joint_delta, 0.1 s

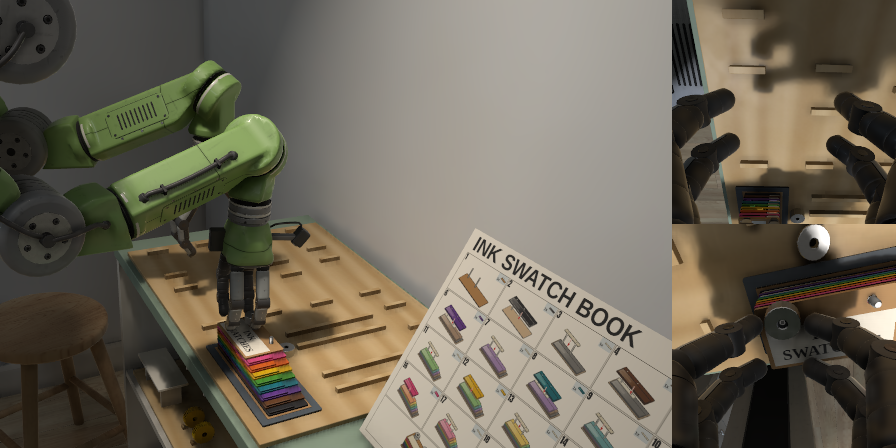R joints -11 -48 85 68 127 140 -123, 365 -135 812, -8 1 -100, -16 -99 0, 28, tips 19 -22 147, 18 22 147, -18 22 147, -18 -22 147. L joints -23 -33 76 71 118 150 -39, 396 64 843, 0 0 -100, 100 0 0, 69, tips 18 42 147, 18 -42 147, -18 -42 147, -18 42 147. Torso joints 659. Base. Camera -11 -1059 1368, 46 80 -38, 88 -48 5

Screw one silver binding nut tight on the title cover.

R500501500500500500503494t500505500i500495500m500495500r500505500 L500500500500500500500501t500500500m500499500r500500500
